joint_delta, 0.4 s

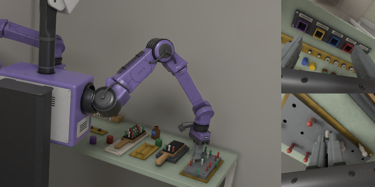R joints 144 25 -43 103 26 -42 -1, 352 -576 55, 0 -1 -100, 75 66 -1, 9. L joints 144 44 61 130 99 92 -127, 338 121 232, 0 0 -100, -13 99 0, 94. Torso joints 768. Base. Camera -1308 -760 847, 92 26 -31, 30 -95 10

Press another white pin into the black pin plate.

R529466479511517461507491 L501501500501500500500500 B500500500
